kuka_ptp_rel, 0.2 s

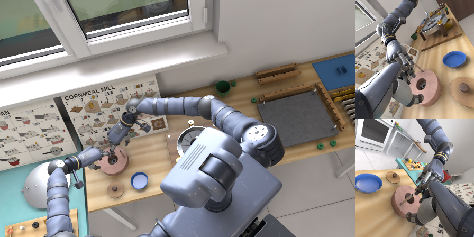R joints 56 14 -67 62 97 -55 -62, 567 57 91, 0 22 -98, 1 98 22, 35, tips 15 14 124, 15 85 125, 7 43 74, -10 41 66, -22 39 59. L joints 58 37 -71 65 118 -63 -83, 569 151 92, 0 -22 -98, 1 98 -22, 33, tips 15 -14 125, 15 -80 125, 7 -44 74, -10 -40 66, -22 -39 59. Torso joints 748. Base. Camera -67 146 1307, 40 -27 -88, -68 -73 -9

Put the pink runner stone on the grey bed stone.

R: PTP_REL {A1 -0.79, A2 -2.25, A3 0.36, A4 -3.97, A5 -0.10, A6 1.01, A7 -2.17}
R: GRIP(33.9)
R: SET_index({index_x 0.0, index_y -1.6, index_z -0.6})
L: PTP_REL {A1 -0.87, A2 -1.84, A3 0.74, A4 -4.87, A5 0.37, A6 -1.51, A7 -3.80}
L: GRIP(33.8)
